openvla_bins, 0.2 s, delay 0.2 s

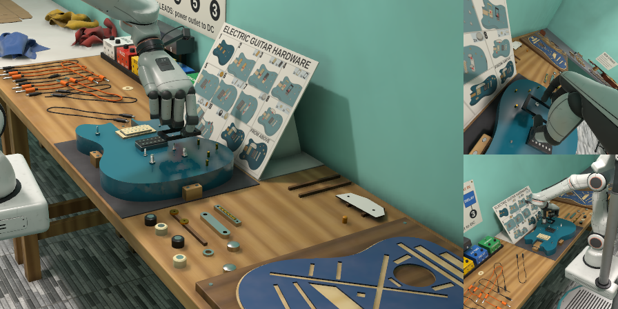R -125 -48 1658, 1 93 37, 51 31 -80, 23, tips 24 36 155, 24 97 156, 9 63 89, -15 61 80, -31 59 72. Base. Camera 1520, 2 -91 -41

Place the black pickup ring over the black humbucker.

113 132 132 128 128 128 15 128 128 128 128 128 128 128 128 128 128 128 128 128 128 128 128 128 128
